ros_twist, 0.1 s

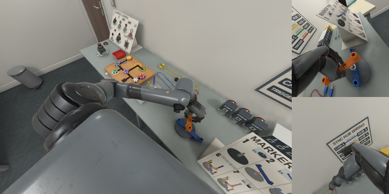R 494 -276 500, 59 67 -45, 70 -70 -12, 96, tips 17 -13 122, 29 106 123, 6 107 125, -18 107 121. L 410 -38 117, 0 -1 -100, -23 97 -1, 19, tips 17 -28 124, 25 -64 124, 6 -62 125, -14 -43 56. Base. Head 37 57. Camera 106 42 636, 43 33 -84, 61 -79 0

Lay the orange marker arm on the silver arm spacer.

right_twist: {linear: {x: 0.000, y: 0.000, z: 0.000}, angular: {x: 0.00, y: 0.00, z: 0.00}}
right_gripper: {position: 0.096}
right_thumb: {thumb_x: 0.000, thumb_y: 0.000, thumb_z: 0.000}
right_index: {index_x: 0.000, index_y: 0.000, index_z: 0.000}
right_middle: {middle_x: 0.000, middle_y: 0.000, middle_z: 0.000}
right_ring: {ring_x: 0.000, ring_y: 0.000, ring_z: 0.000}
left_twist: {linear: {x: -0.021, y: -0.056, z: -0.004}, angular: {x: -0.02, y: 0.02, z: -0.73}}
left_gripper: {position: 0.004}
left_thumb: {thumb_x: 0.000, thumb_y: 0.000, thumb_z: 0.000}
left_index: {index_x: 0.000, index_y: 0.000, index_z: 0.000}
left_middle: {middle_x: 0.000, middle_y: 0.000, middle_z: 0.000}
left_ring: {ring_x: 0.000, ring_y: 0.000, ring_z: 0.000}
cmd_vel: {linear: {x: 0.000, y: 0.000}, angular: {z: 0.00}}
head: {pan: 0.00, tilt: 0.00}
